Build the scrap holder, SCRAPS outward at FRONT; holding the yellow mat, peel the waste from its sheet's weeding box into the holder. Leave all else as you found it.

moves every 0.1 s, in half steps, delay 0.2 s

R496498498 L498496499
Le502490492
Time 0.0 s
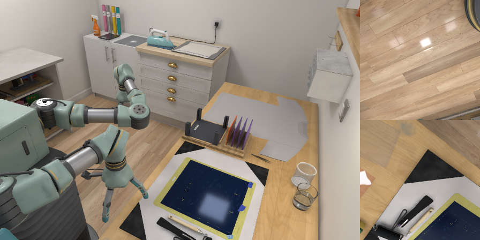C534 R454670383500600500536500593142t500418647i571541647m429541647e409611329 L432685533500600500464500407142t500582647i571459647m429459647e457648473

Le504464484
Le506444481
Le503430477
Le500424479
R498496499 Le496418482
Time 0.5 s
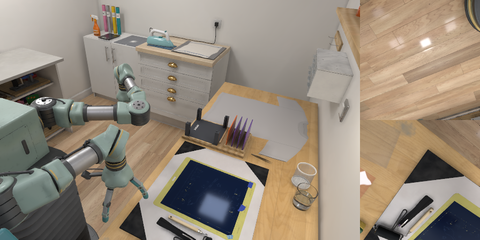C534 R454670383500600500536500593142t500418647i571541647m429541647e409610329 L432685534500600500464500407142t500582647i571459647m429459647e457642471

Le492416486
L496498498e486410488
Le481410492
Le474404497
Le469406503
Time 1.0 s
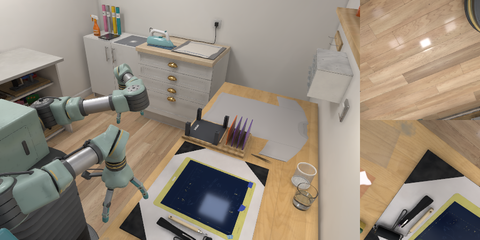C534 R454671383500600500536500593142t500418647i571541647m429541647e409610329 L432685533500600500464500407142t500582647i571459647m429459647e456623469

Le463406510
Le458410514
Le453412520
Le447416526
Le442420532
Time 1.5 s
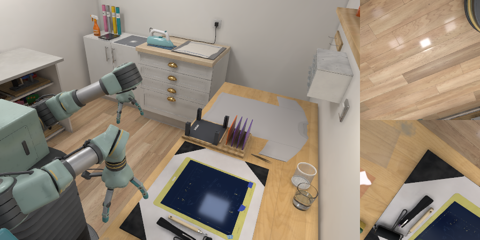C534 R454670383500600500536500593142t500418647i571541647m429541647e409610329 L431685533500600500464500407142t500582647i571459647m429459647e448601471

Le440426536
Le438434539
Lt500499500i499501500m501500500e437442541
L505494487500498500500t500491500i492505500m508505500e453458520
L515488467500496500500t500488500i490506500m510506500e479476484
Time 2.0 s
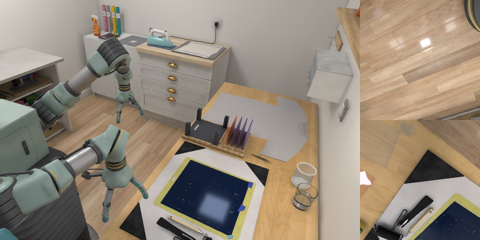C534 R454670383500600500536500593142t500418647i571541647m429541647e409610329 L431685533500600500464500407142t500582647i571459647m429459647e434582479

L529482443500494500500t500489500i490505500m510506500
L537476422500492500500t500492500i491505500m509505500
L544474410500490500500t500494500i490505500m510506500
L546474407500488500500t500495500i491506500m510506500
L545474408500488500500t500495500i491506500m510505500e504496404
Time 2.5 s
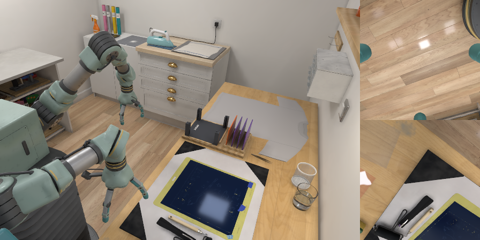C534 R455671383500600500536500593142t500418647i571541647m429541647e409611329 L437682523500600500468500405117t500567647i557467647m443467647e429575474

L544474410500490500500t500493500i490506500m510506500
L544472410498490499500t500492500i490505500m510506500
L547474409499490497500t500492500i490505500m510506500
L548474408499490497500t500492500i490506500m510506500
L545474408500490500500t500492500i490506500m510506500
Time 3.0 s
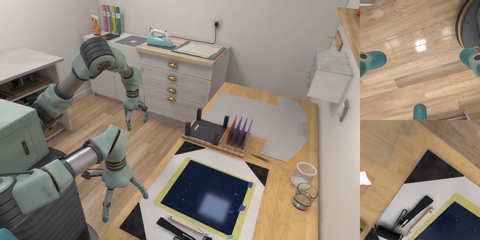C534 R454670383500600500536500593142t500418647i571541647m429541647e409610330 L448676502500600500477500403087t500557647i543475647m458476647e429574451

L545472408500488500500t500492500i489506500m511506500e483510422
L545472408500488500500t500489500i489506500m511506500
L547472409498490499500t500488500i489506500m511506500
L547474409498490499500t500488500i489507500m511506500
L547474409498490499500t500487500i495503500m505503500
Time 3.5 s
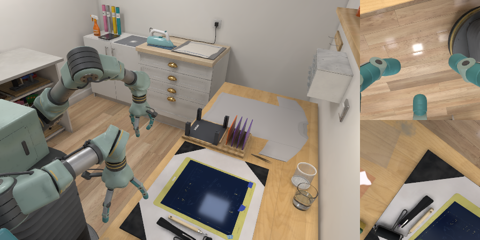C534 R454671383500600500536500593142t500418647i571541647m429541647e409610330 L459671480500600501485501401054t500543647i527484647m473484647e424576432

L545474408500488500500t500487499i495503499m505503499e482512454
L545474408500490500500t500487499e480502469
L544472410498490499500t500496498i491505497m509505497e481492490
L546472411498490499500t500488494i480512489m520512489e486490497
L546472411498488499500t500498500i497502499m503502499e492492502
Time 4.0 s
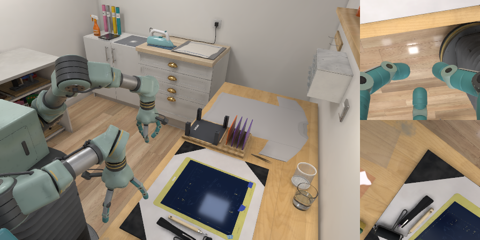C534 R455671383500600500536500593142t500418647i571541647m429541647e409610330 L470666459500600501493501400027t500523646i518489646m482490646e419578419

L547474409500488500500t500490497i492505495m508505495e499498502
L547474409500488500500t500504503i510494505m489493505e505506498
L547474409499488497500t500503502e513514493
L547474409499488497500e518522487
L540476417498490499500i504497502
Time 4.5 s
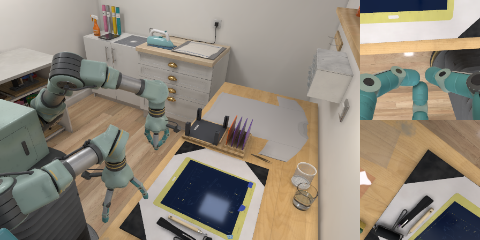C534 R454671383500600500536500593142t500418647i571541647m429541647e409610330 L481660438499600501502501400012t500517644i511494643m489494643e417577419

L533480431500492500500t500500501
L521486457
L509492480
hold
L497496501498500499500
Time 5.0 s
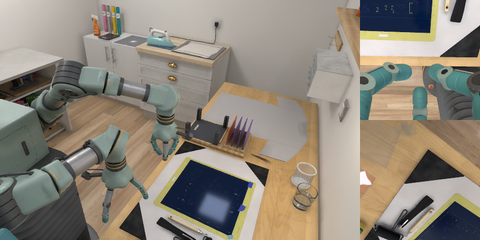C534 R454671383500600500536500593142t500418647i571541647m429541647e409610330 L489656423500600501508501400024t500520647i517490646m483490646e419581416

hold
hold
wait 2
L496496500
hold
hold
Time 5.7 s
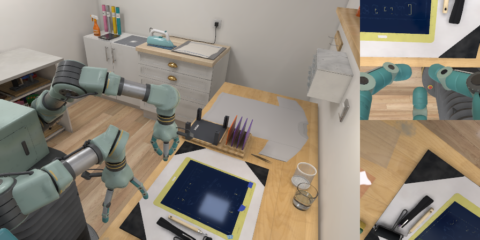C534 R454671383500600500536500593142t500418647i571541647m429541647e409610330 L489656422500600500509500400024t500520647i517490646m483490646e420581416

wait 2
B501505500
B503512499
B506520498
B508528498
B510536497
